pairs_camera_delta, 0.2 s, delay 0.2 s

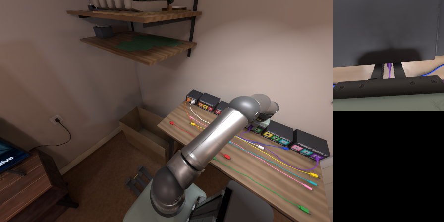R 600 117 796, 11 60 79, 78 44 -45, 21. Base. Camera 684, 0 -71 -70

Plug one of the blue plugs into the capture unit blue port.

position x=-7 y=-4 z=-16 rotation rx=+0.1 ry=-0.4 rz=-0.4 | base forward=+0 left=+0 turn_left=+0.0
